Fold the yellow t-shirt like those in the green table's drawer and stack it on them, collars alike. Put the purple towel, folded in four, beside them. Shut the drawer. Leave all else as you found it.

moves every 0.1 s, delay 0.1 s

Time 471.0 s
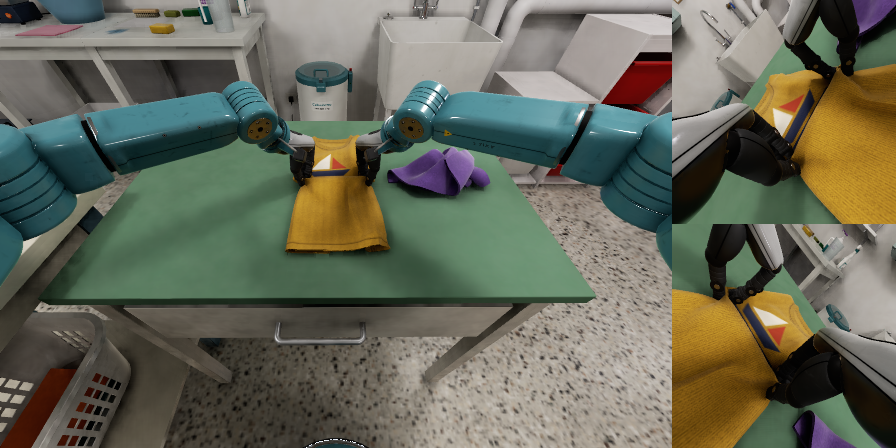C549 R518593373500600501458499591001t516535626i522552626m505550627e581536301 L481593373500600500457500410000t515464625i521449626m503449625e416539303 E500549

Rm502487493
hold
Rm502491495
hold
hold
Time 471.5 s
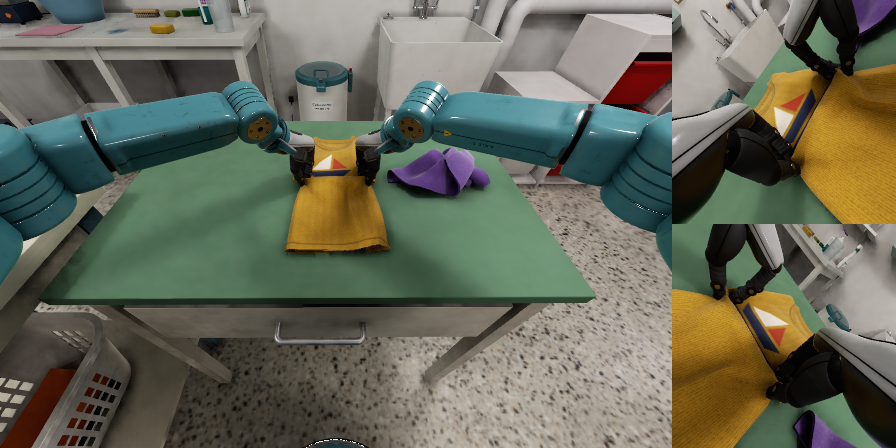C549 R518593373500600501458499591000t518536626i522552626m506547626e581536301 L481593373500600500457500410000t515464625i521449626m504449625e416539303 E500549

hold
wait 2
R501499500 L498499501
R502492500 L497493501
R502484500 L497484501
R502477499 L498477500
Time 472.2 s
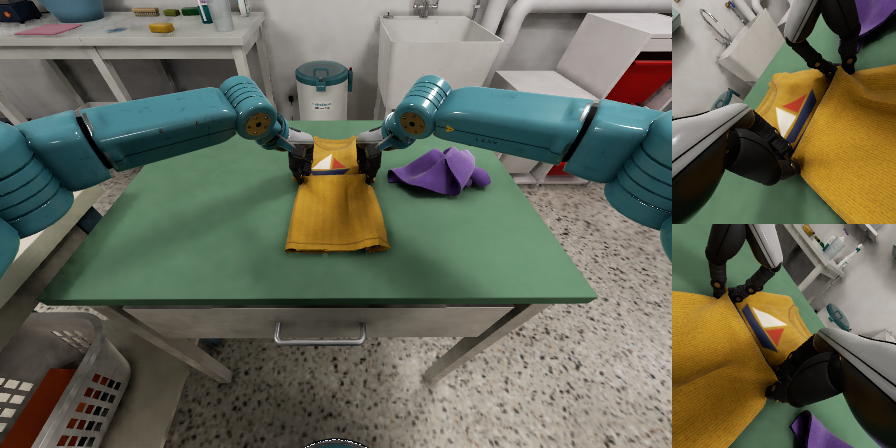C549 R518589373500600500458500591000t518536626i523552626m507547626e581534301 L480589373500600500457500410000t515463625i521448626m504449625e415537303 E500549

R501475499499500500500 L499476500
R501476501 L499476500
R501477501 L499477500
R501475500 L499476500
R501476500 L499476500e501486499
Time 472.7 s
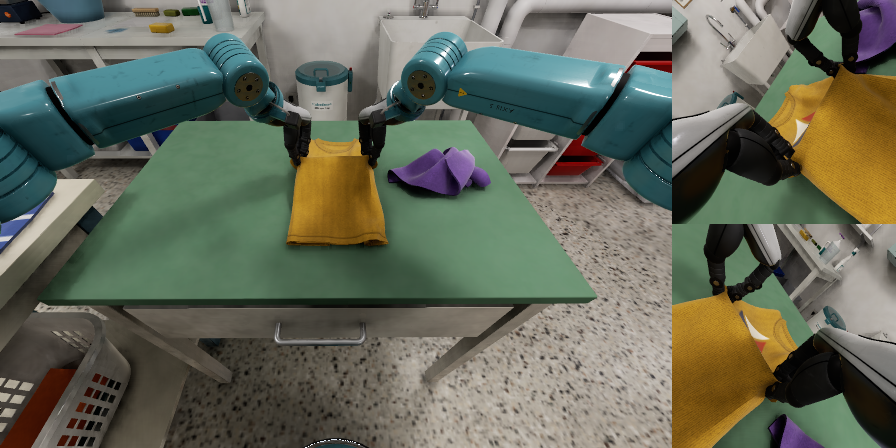C549 R518576372500600499458501591000t518536626i523552626m507547626e581528300 L480576373500600500457500410000t515463625i521448626m504449625e415531303 E500549

R501476501 L499476501e502485499
R500476500 L500477500
R500476500 L500477500
R500477500 L499476500
R501476500 L500476500
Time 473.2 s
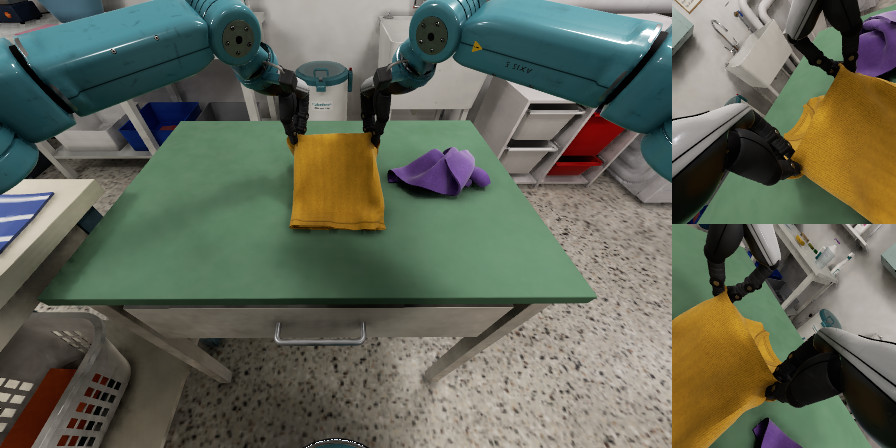C549 R519563373500600499458501591000t518536626i523552626m507547626e580522300 L480563373500600500457500410000t515463625i521448626m504449625e416525302 E500549

R500476500 L500476500
R500476500 L499476501
R500476500 L500476501
R501476501 L500476500
R501476501 L500476500
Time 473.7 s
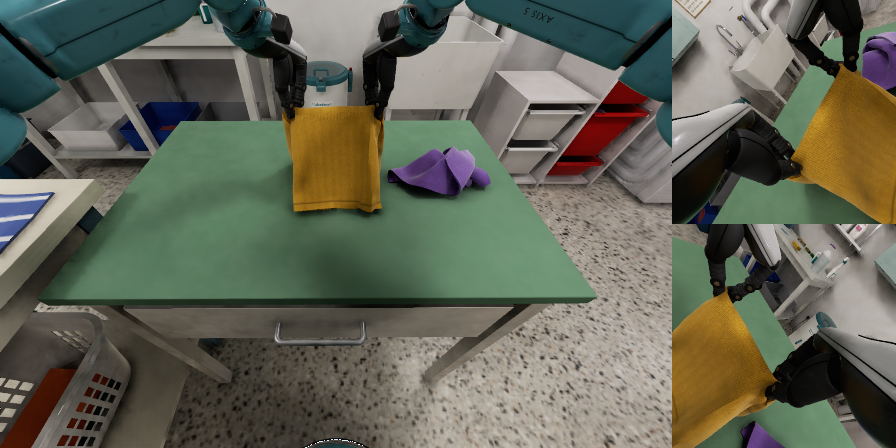C549 R519550373500600499458501591000t518536626i523552626m507547626e577516299 L480550373500600500457500410000t515463625i521448626m504449625e419519302 E500549

R500476500 L499476500e507484498
R500476500 L499476500
R500476500 L500476500
R500476500 L500476500
R501477500 L500477500
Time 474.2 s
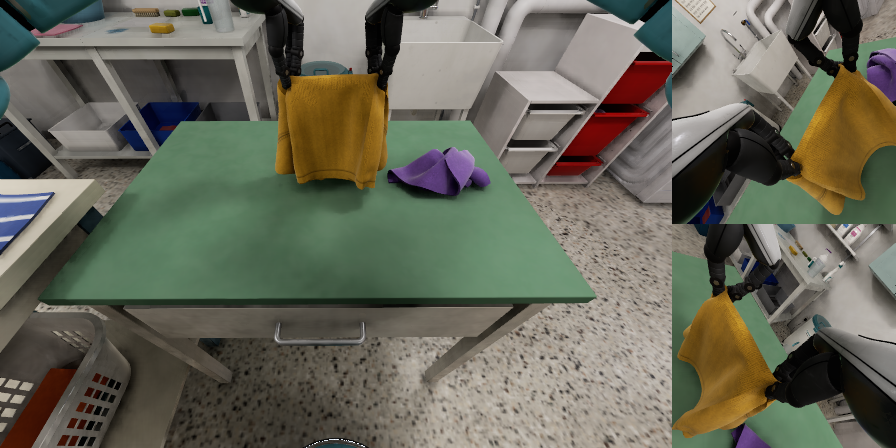C549 R519537373500600499458501591000t518536626i523552626m507547626e573510298 L480537373500600500457500410000t515463625i521448626m504449625e423512301 E500549

R500482500 L499482500
R501488500 L500489500
L499495501
L499498500
R500500500
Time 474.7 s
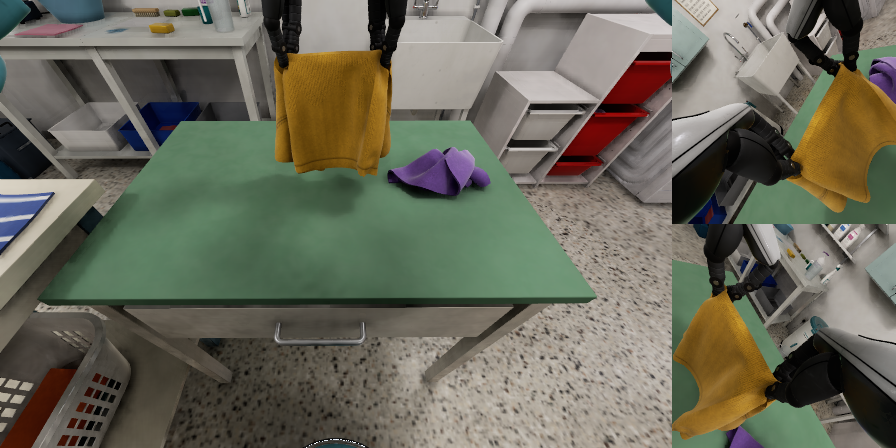C549 R519531373500600499458501591000t518536626i523552626m507547626e570508298 L480531373500600500457500410000t515463625i521448626m504449625e426509300 E500549

hold
hold
hold
hold
hold
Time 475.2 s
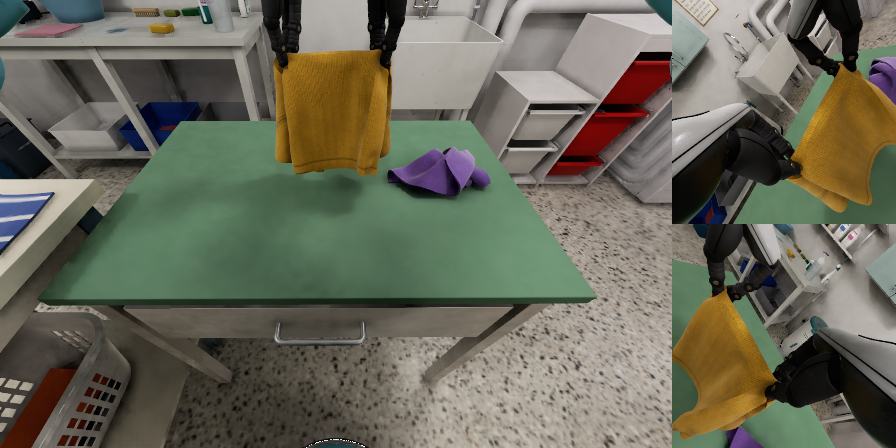C549 R518531373500600499458501591000t518536626i523552626m507547626e570507298 L480531373500600500457500410000t515463625i521448626m504449625e426509300 E500549

hold
hold
hold
hold
hold
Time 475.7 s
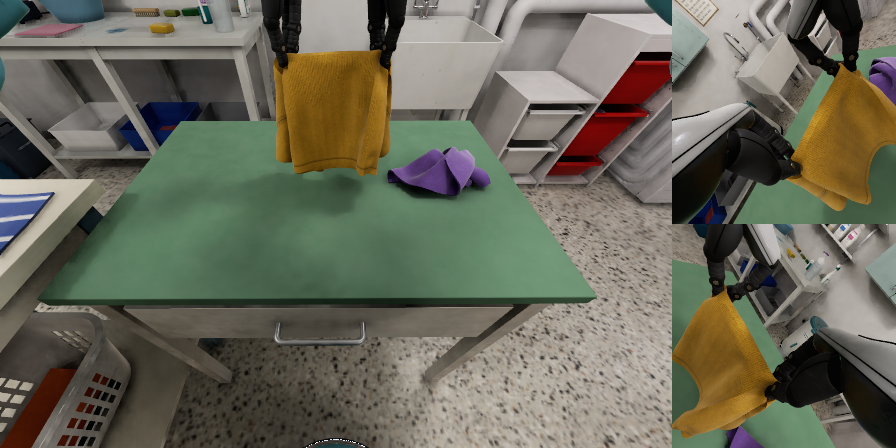C549 R518531373500600499458501591000t518536626i523552626m507547626e570507298 L480531373500600500457500410000t515463625i521448626m504449625e426509300 E500549

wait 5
B501501500
B505508500
B512520500
B519532501
B524541501
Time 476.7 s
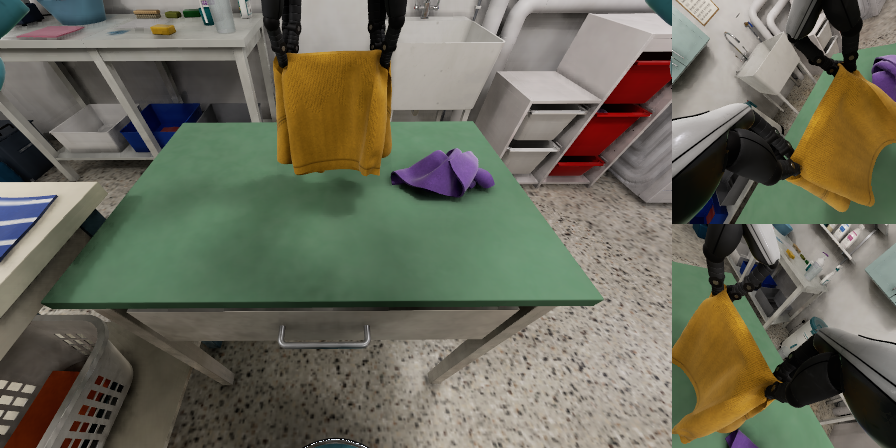C549 R518531373500600499458500591000t519536626i523552626m507547626e567508299 L480531373499600500457500410000t515463625i521448626m504449625e423509302 E500549

B527547501
B528549501
B527546501
B524540501
B519531501
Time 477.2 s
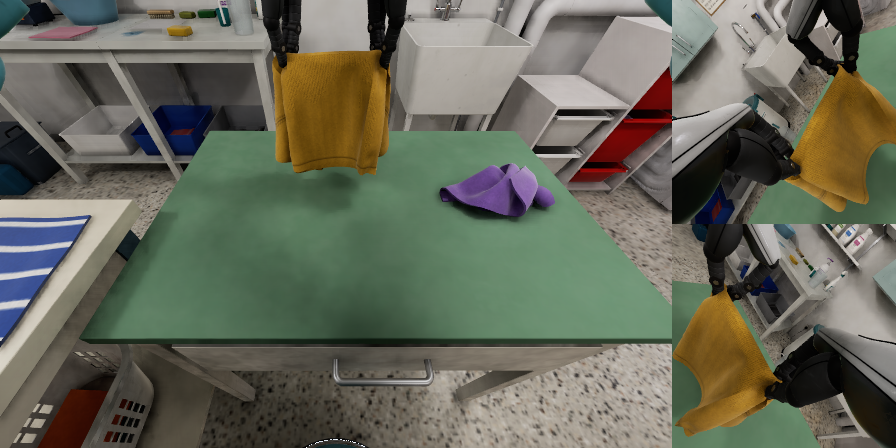C549 R519531373500600499458501591000t519536626i523552626m507547626e568507299 L480531373500600500457500410000t515463625i521448626m504449625e424509301 E500549

B512520501
B504508500
L502499499
hold
hold
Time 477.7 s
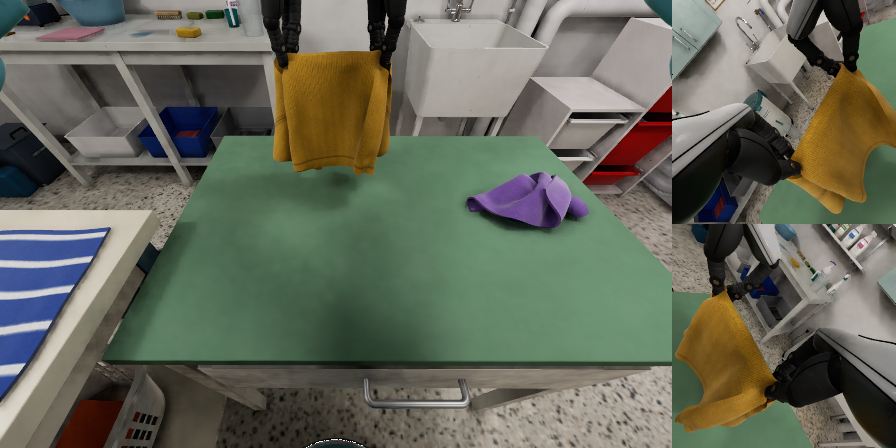C549 R518531373500600499458501591000t519536626i523552626m507547626e570507298 L480531373500600500457500410000t515463625i521448626m504449625e426509300 E500549

hold
hold
hold
R500500500 L500500500
hold
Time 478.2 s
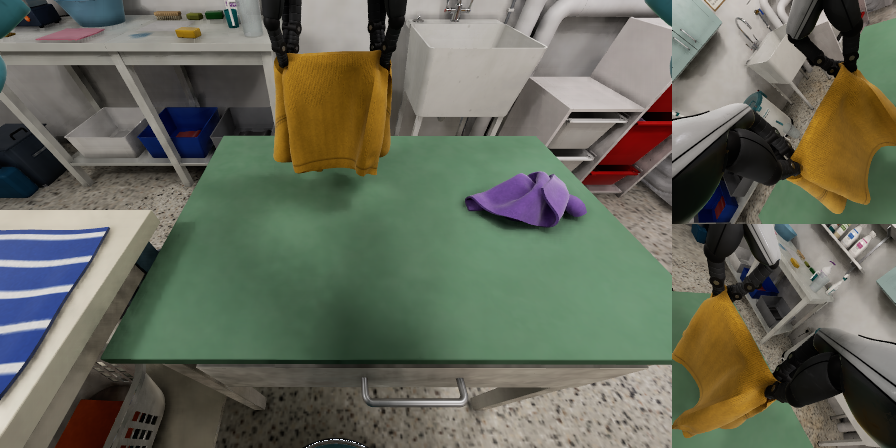C549 R519531373500600499458501591000t519536626i523552626m507547626e570508298 L480531373500600500457500410000t515463625i521448626m504449625e426509300 E500549

L500500501
R501500505502500500500 L500500505502500500500
R500501512505500500500 L500501511505500500500
R500501518508500500500 L500501517508500500500
R500501521510500500500 L499501522510500500500
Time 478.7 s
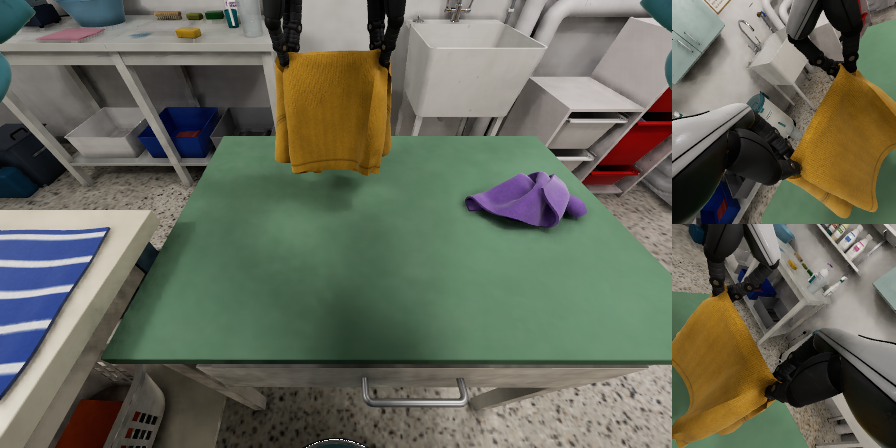C549 R518531377500600504458496591000t519536626i523552626m507547626e569508298 L480531377500600505457504410000t515463625i521448626m504449625e427510301 E500549

R501501523512500500500 L500502524511500500500
R500502524512500500500 L500502524511500500500
R500502524511500500500 L499502524512500500500
R499502524511500500500 L499502524512500500500
R500501524512500500500 L500502524511500500500
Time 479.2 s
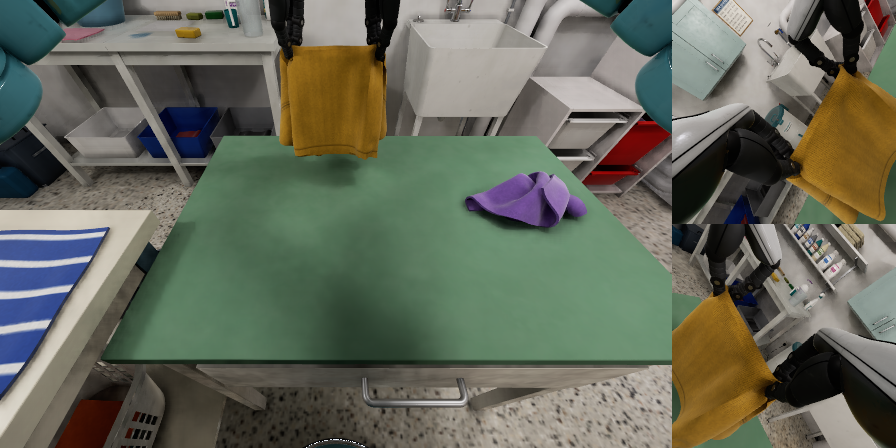C549 R519532390500597524458478588000t519536626i523552626m507547626e567512300 L480532390500597525457522412000t516463625i521448626m504448625e429514302 E500549

R501502524512500500500 L500502524511500500500
R500502524512500500500 L500502524512500500500
R499502523511500500500 L499502523511500500500i498522490
R500501518509500500500 L500501518509501500500
R501500513506500501500 L500501513506500501500
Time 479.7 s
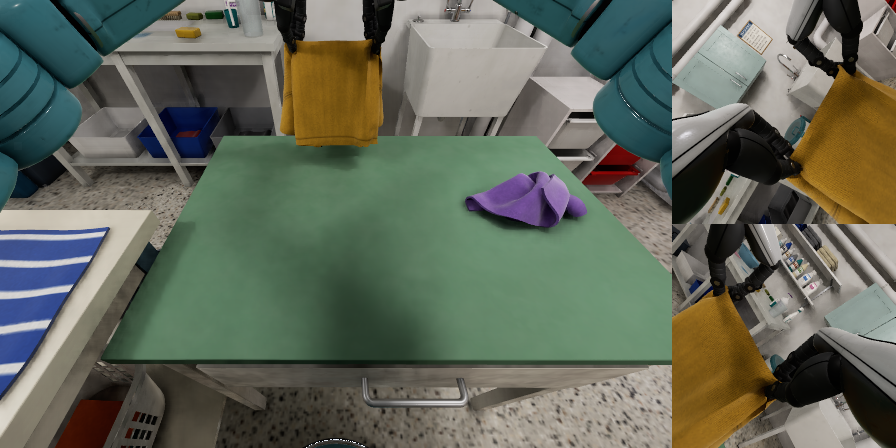C549 R519533403501590543458461582000t519536626i523552626m507547626e563516302 L480533403501590543457539419000t516463625i521447626m503448625e433518304 E500549

R501500507504500501500 L500501507503500500500
R500500502502500500500 L500500502502500500500
R500500500
hold
hold
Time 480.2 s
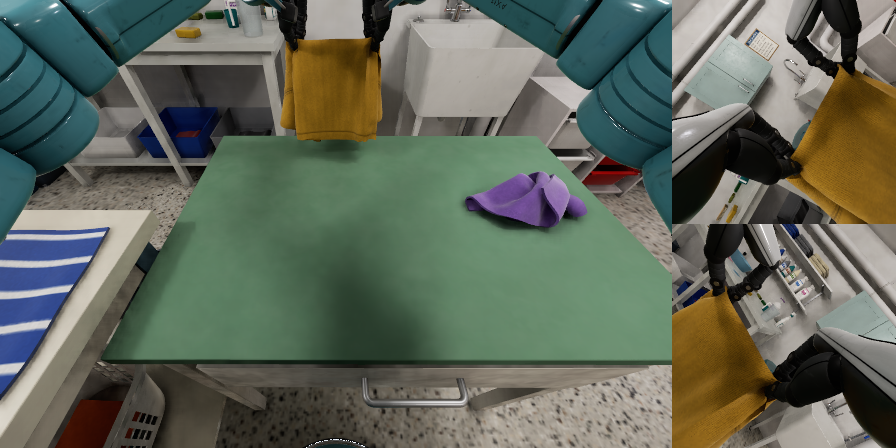C549 R519533406500588547458457580000t519536626i523552626m507548626e562517302 L480533406500588547457543421000t516463625i521447626m503448625e434519304 E500549

hold
hold
hold
hold
hold
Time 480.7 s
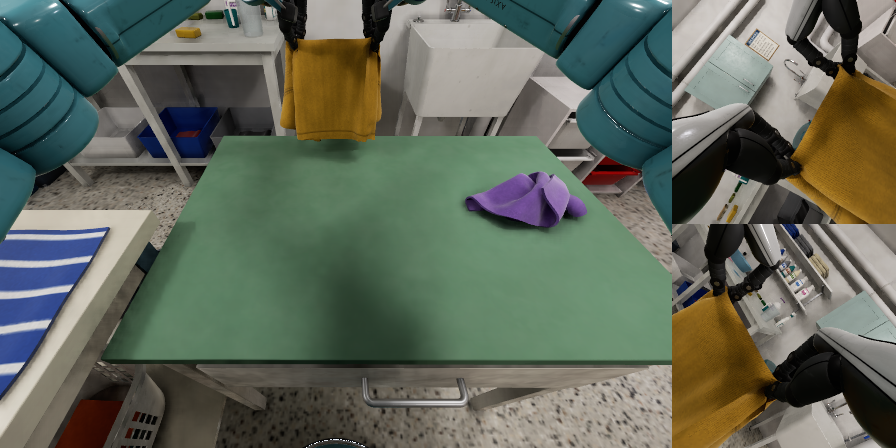C549 R519533406500588547459457580000t519536626i523552626m507548626e562517302 L480533406500588547457543421000t516463625i521447626m503448625e434519304 E500549

hold
hold
hold
hold
hold
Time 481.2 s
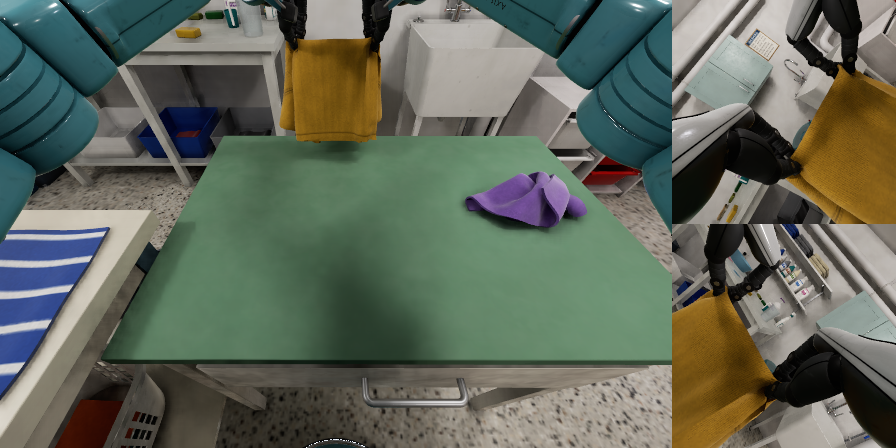C549 R519533406500588547459457580000t519536626i523552626m507548626e562517302 L480533406500588547457543421000t516463625i521447626m503448625e434519304 E500549

hold
hold
hold
hold
hold
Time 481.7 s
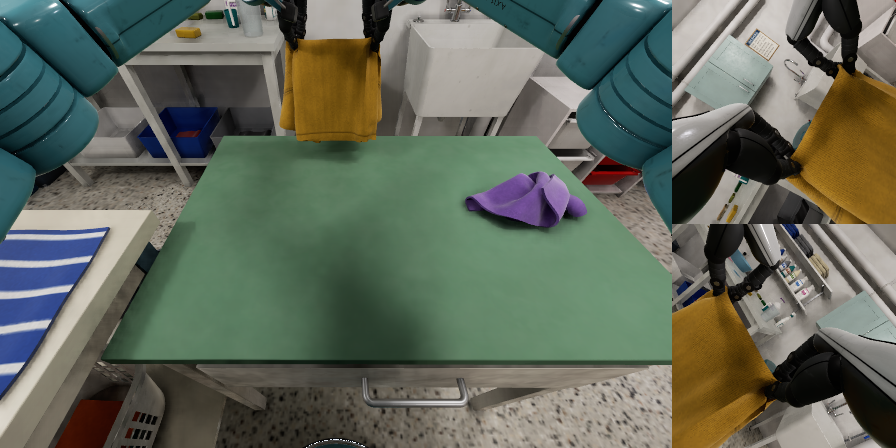C549 R519533406500588547459457580000t519536626i523552626m507548626e562517302 L480533406500588547457543421000t516463625i521447626m503448625e434519304 E500549

hold
hold
hold
hold
R500505499 L500505500
R500512499 L500512499e493502500
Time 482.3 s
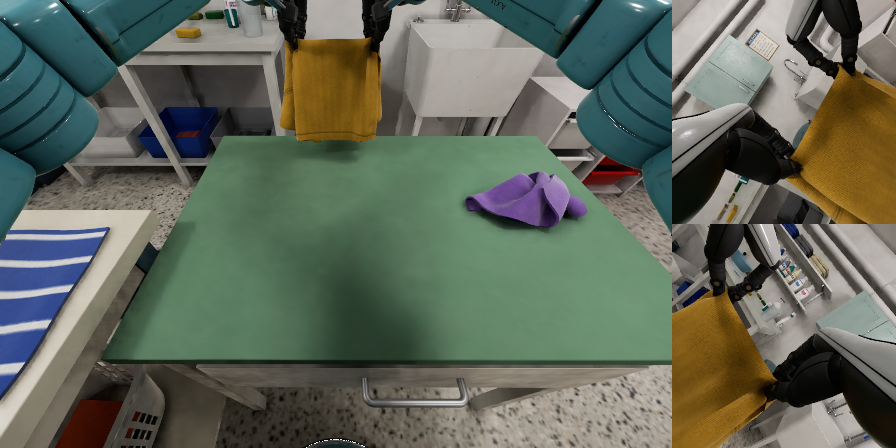C549 R519533406500588547459457580000t519536626i523552626m507548626e563517302 L480533406500588547457543421000t516463625i521447626m503448625e434519304 E500549

R500518499 L500518498
R500520497 L499520497499500500500
R500521495 L499521496
R500521493 L500520494
R501518490 L499518489
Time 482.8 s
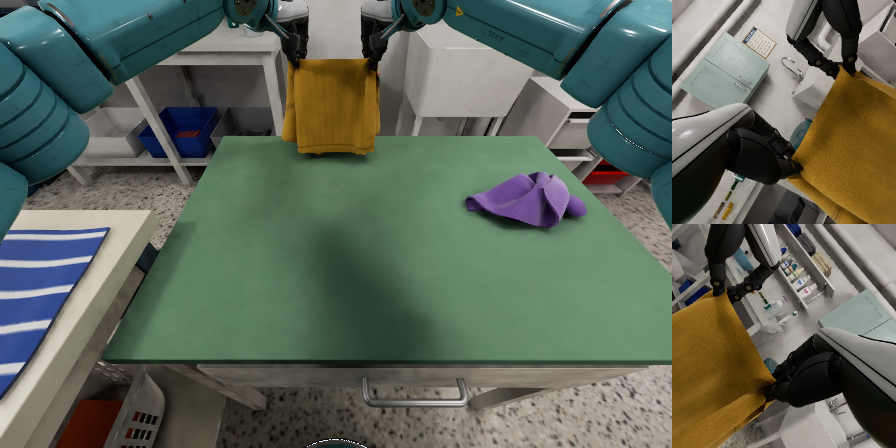C549 R518543404501588547459457580000t519536626i523552626m507548626e569521302 L480543404500588547457542420000t516463625i521447626m503448625e428523304 E500549

R500515486 L499516485
R500513482499500500500 L500513482
R501511480 L500511481
R501510480 L500510480e482500495
R500509480 L500509480
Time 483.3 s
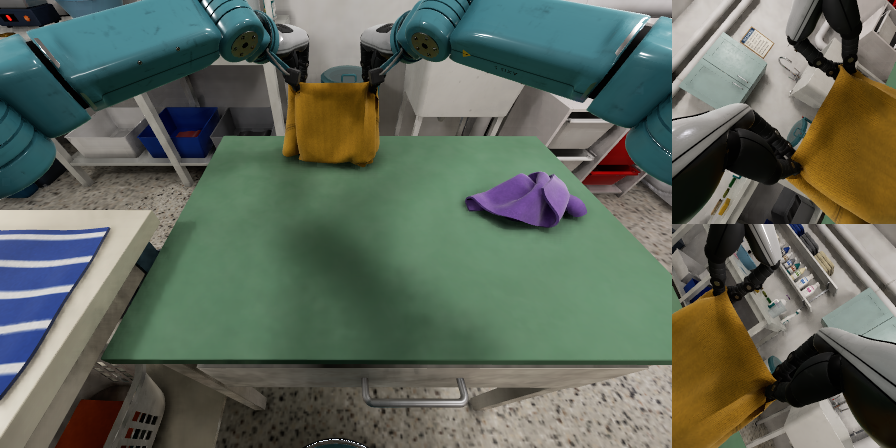C549 R519551395501588547459457581000t519536626i523552626m507548626e580522300 L480551396500588547457542420000t516463625i521447626m503448625e417526302 E500549

R500508480 L500508480
R500508480 L500508480
R500509480 L500508480
R500509480 L500509480
R500510480 L500511480
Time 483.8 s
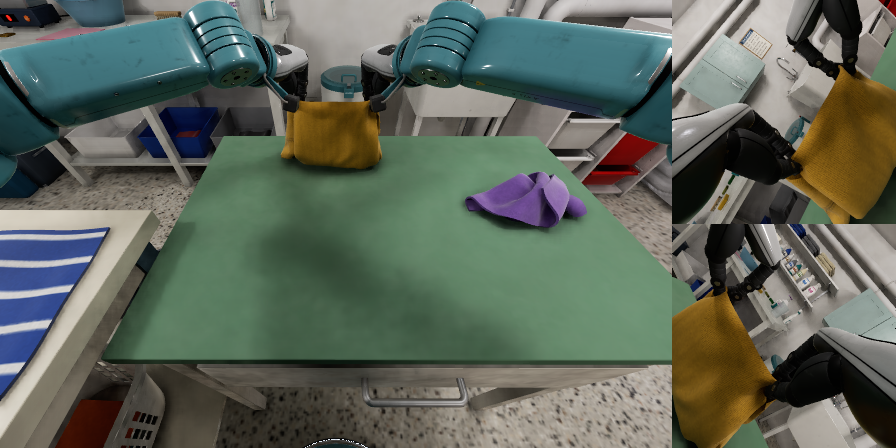C549 R518556384500588547459457581000t519536626i523552626m507547626e587524297 L480555385500588547457542420000t516463625i521447626m503448625e409528300 E500549

R500511481 L499511481
R501512482 L499512482e490503496
R500512482 L500513482e491503496
R500513482 L500513482e493505497
R500513482 L500513482e492506496
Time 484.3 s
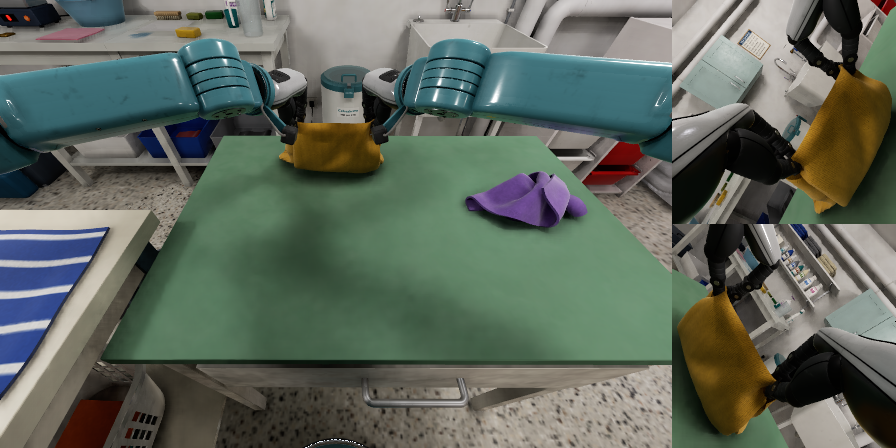C549 R518561374500588547459457580000t519536626i523552626m507547626e593527295 L480562374500588547457542420000t516463625i521447626m503448625e403530298 E500549

R500513482 L500513482
R500513482 L500512482
R500514482 L500513482
R500513483 L500513483
R500514483 L499514483
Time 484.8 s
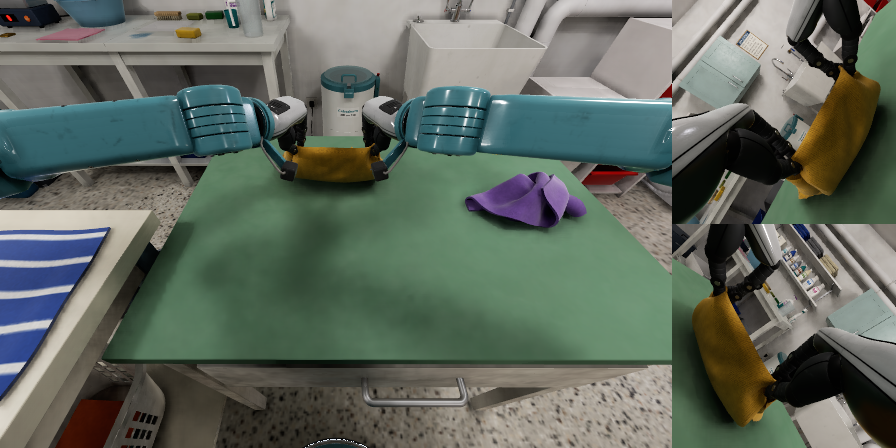C549 R518569364500588547459457580000t519536626i523552626m507547626e596531294 L480569365500588547457542420000t516463625i521447626m504448625e400535296 E500549

R501515484 L500515484
R501515484 L500516484
R500516484 L500515485e496506498
R500515485 L500515485e496506498
R500516485 L500516485e497508498
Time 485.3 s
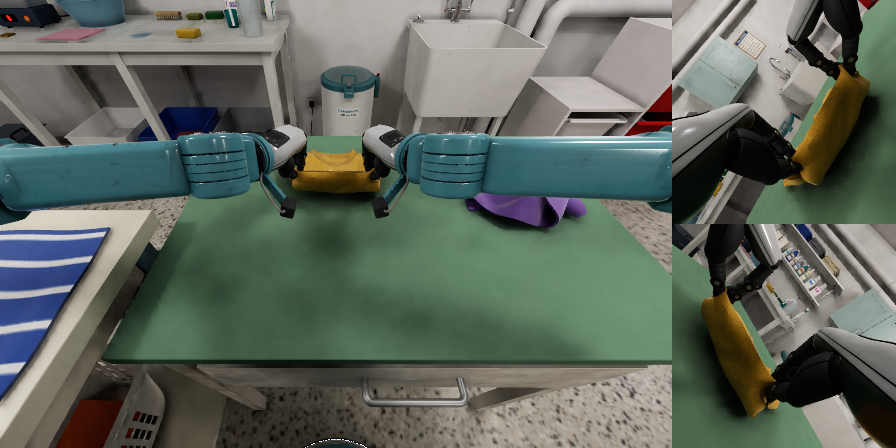C549 R518577355500588547459458581000t519536626i523552626m507547626e599535293 L480577356500588547457542420000t516463625i521447626m504448625e397539295 E500549

R500516484 L500516484e498509498
R500516484 L500516484
R500516485e500503500 L499516485
R499515486e495484503 L499515486
R498510489e490467505 L500512488
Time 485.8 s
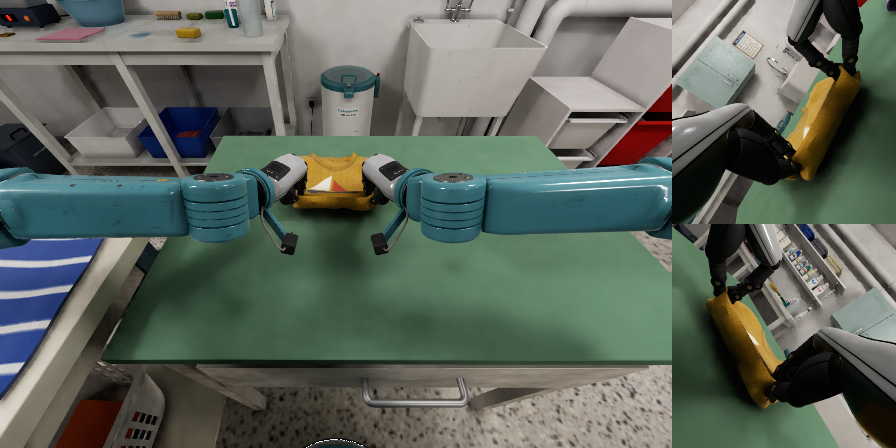C549 R518585347500588547459458581000t519536626i523552626m507547626e598536293 L479585347500588547457542420000t516463625i521447626m504448625e396544293 E500549

R500504495e488463504 L500508492
Re492476502 L500504496
R501500500
R501500500
hold
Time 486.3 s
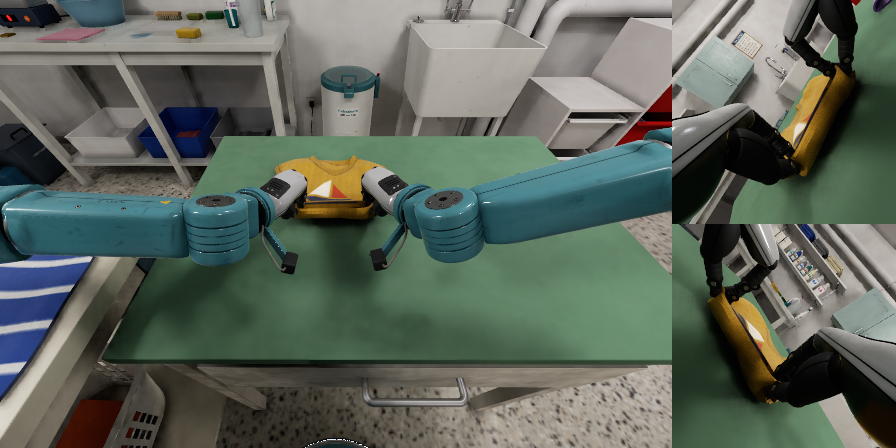C549 R518588345500588547459458581000t519536626i523552626m507547626e595526294 L479588345500588547457542420000t516463625i521447626m504448625e396546293 E500549

hold
hold
R500500498497500500500 L500501498498500500500
R500501495495500500500 L500501496495500500500
R500501493493500500500 L501500494492500500500
R500502491491500500500 L501501493491500500500
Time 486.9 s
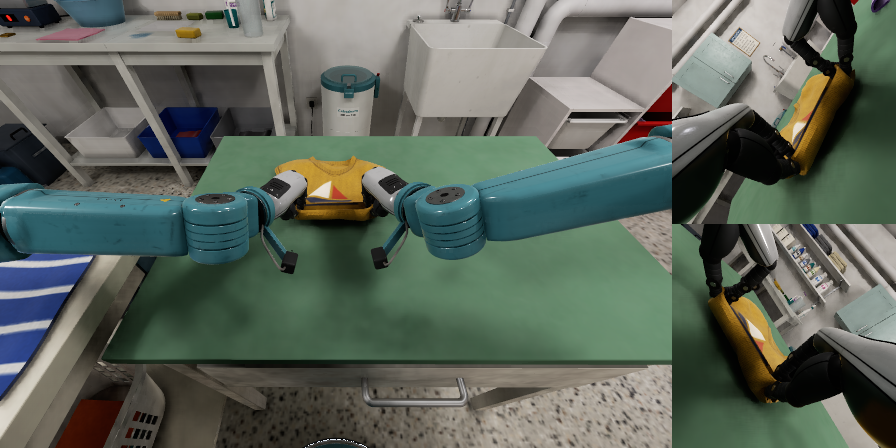C549 R518588343500591542459462583000t519536626i523552626m507547626e595525294 L479589343500591542457538418000t516463625i521447626m504448625e396544293 E500549

R500502491490500500500 L500501492490500500500
R500502491490500500500 L500501492491500500500
R500501493492500500500 L500501494493500500500
R500501496495500499500 L500501496495500500500
R500501498 L500500498497500500500
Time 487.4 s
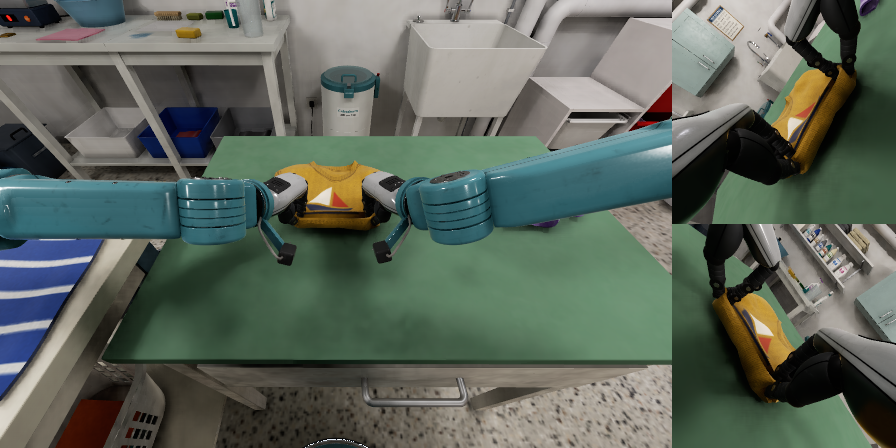C549 R518589339500596527459475588000t519536626i523552626m507547626e595522293 L480589339500596528457525413000t516463625i521447626m504449625e396542294 E500549

R500501499499500500500 L500500500
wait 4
R501501500
hold
hold
R501500500
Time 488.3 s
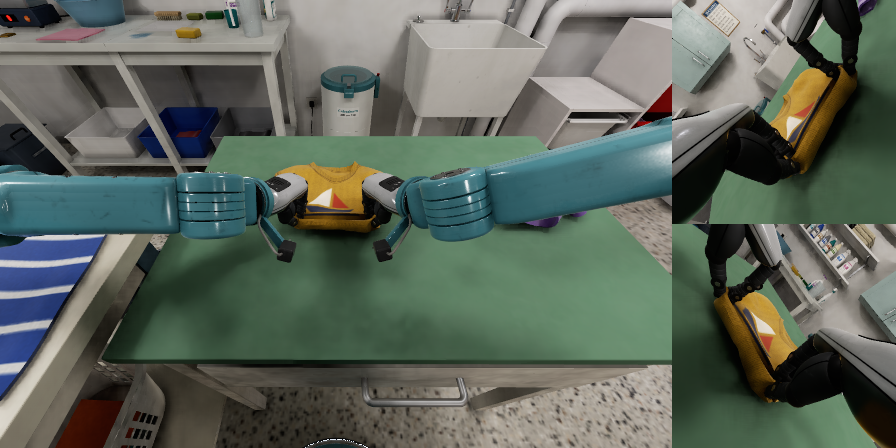C549 R518589338500597526459477588000t519536626i523552626m507547626e596522293 L480589339500597526457524413000t516463625i521447626m504449625e396542294 E500549

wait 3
R500500500t500530487i497482492m498491495 L500500499t503473488i498519491m501506496
Rt498515494i498495497m497502498 Lt501487495i499503498m501498499
R500499499t497497498i500510499m496515499 Lt500505499i500491499m500488500
Rt496490499i500514500m497519500 Lt499512500i500486500m500485501
R500500500t497487499i500515499m498517500 Lt499514501i500486499m500487501
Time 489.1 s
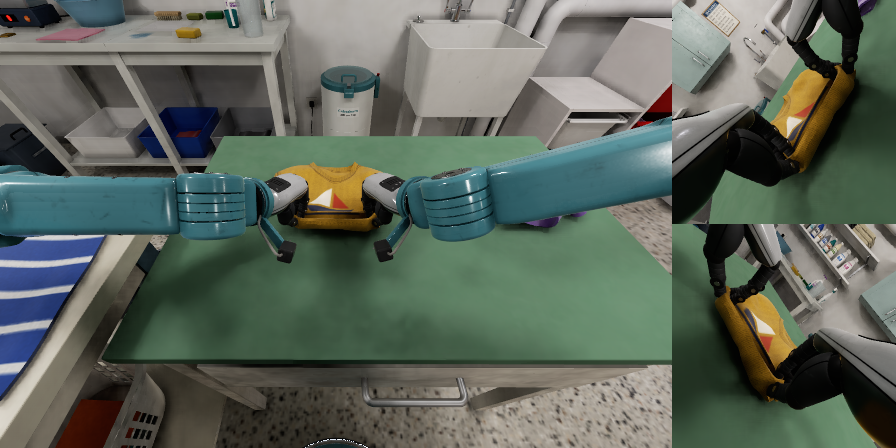C549 R518589338500597526459477588011t516534624i521560626m504559625e596521293 L480589339500597526457524413012t515466624i521440626m504438625e396542294 E500549

Rt498491500i500509499m499509500 Li500491499m500494500
Rt500497500i500502499m500503500 Lt500503500i500498500m500499500
Ri500499500
hold
Rm500499500 L500499499i500501500
R500499495 L500499495
